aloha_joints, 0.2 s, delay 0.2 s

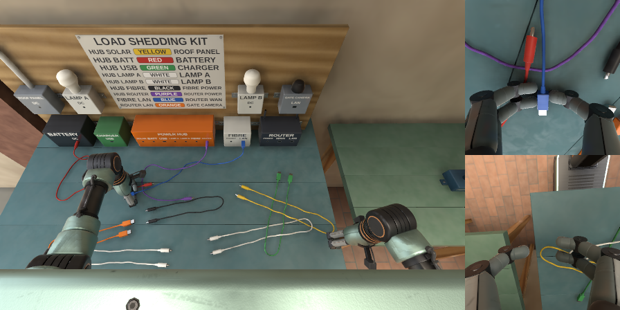R joints -32 33 119 28 -83 -74, 257 -344 77, 0 0 -100, 1 100 0, 37, tips 0 -27 129, 12 26 130, -12 26 130. L joints 8 17 71 17 -79 17, 444 371 -1, 0 0 -100, -93 -38 0, 15, tips 0 17 129, 12 -15 130, -12 -14 130. Torso joints 910. Base. Head 0 58. Camera 120 -1 817, 52 0 -85, 0 -100 0
[0.134, 0.299, 1.236, 0.300, -1.382, 0.290, 0.12, 0.000, 0.017, 0.129, 0.012, -0.015, 0.130, -0.012, -0.014, 0.130, -0.557, 0.580, 2.074, 0.490, -1.448, -1.294, 0.29, 0.000, -0.027, 0.129, 0.012, 0.026, 0.130, -0.012, 0.026, 0.130, 0.910, 0.000, 0.000, 0.000, 0.001, 1.020]

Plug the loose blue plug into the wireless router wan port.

[0.135, 0.297, 1.227, 0.298, -1.378, 0.290, 0.11, 0.000, 0.019, 0.129, 0.012, -0.009, 0.130, -0.012, -0.015, 0.130, -0.557, 0.580, 2.074, 0.490, -1.450, -1.294, 0.29, 0.000, -0.028, 0.130, 0.012, 0.027, 0.130, -0.012, 0.026, 0.130, 0.910, 0.000, 0.000, 0.000, -0.001, 1.018]
